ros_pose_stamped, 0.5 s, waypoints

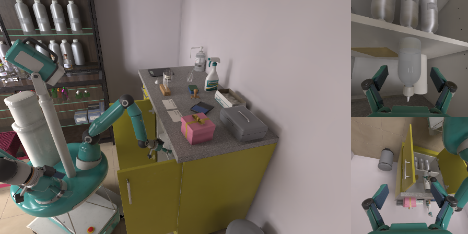R 393 -206 432, 26 56 -79, -91 42 0, 96. L 456 505 94, 38 72 -57, -88 47 0, 96. Camera 978 -486 1124, -36 75 -56, 89 46 5
right_pose: {position: {x: 0.3931, y: -0.2064, z: 0.4323}, orientation: {x: -0.507, y: 0.798, z: 0.175, w: 0.274}}
right_gripper: {position: 0.0960}
left_pose: {position: {x: 0.4563, y: 0.5046, z: 0.0939}, orientation: {x: -0.456, y: 0.761, z: 0.238, w: 0.395}}
left_gripper: {position: 0.0960}

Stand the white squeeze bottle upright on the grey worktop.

right_pose: {position: {x: 0.3929, y: -0.2064, z: 0.4322}, orientation: {x: -0.507, y: 0.798, z: 0.175, w: 0.274}}
left_pose: {position: {x: 0.4844, y: 0.5590, z: 0.0739}, orientation: {x: -0.456, y: 0.761, z: 0.238, w: 0.395}}
